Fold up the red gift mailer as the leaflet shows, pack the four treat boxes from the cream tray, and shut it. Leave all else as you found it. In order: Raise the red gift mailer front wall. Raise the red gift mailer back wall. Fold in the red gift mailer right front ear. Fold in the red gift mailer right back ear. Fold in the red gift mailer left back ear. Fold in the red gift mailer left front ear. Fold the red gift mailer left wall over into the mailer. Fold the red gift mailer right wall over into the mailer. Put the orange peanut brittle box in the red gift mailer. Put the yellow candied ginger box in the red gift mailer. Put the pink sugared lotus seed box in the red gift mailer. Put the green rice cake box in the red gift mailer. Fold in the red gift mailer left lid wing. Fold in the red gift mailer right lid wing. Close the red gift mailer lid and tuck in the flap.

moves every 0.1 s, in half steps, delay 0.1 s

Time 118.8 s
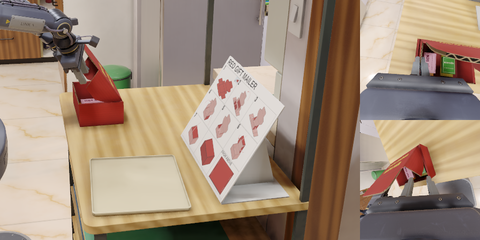C523 R430660698520585550494552415034e361590620 L424673752563576517529497404002e323590764

R502476496544508554500
R504474500544508554500
R504472506544510552500
R506470510544510554500
R506470512544510554500
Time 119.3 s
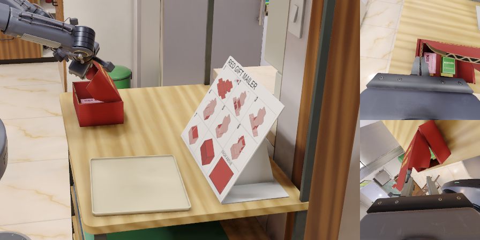C523 R432654697489560580457569442034e370591624 L424673752563576517529497404002e323590764

R507470514544510554500e553514524
R505470520544508552500
R503472526542508550500
R499482538531506537500
R490494552515504519466
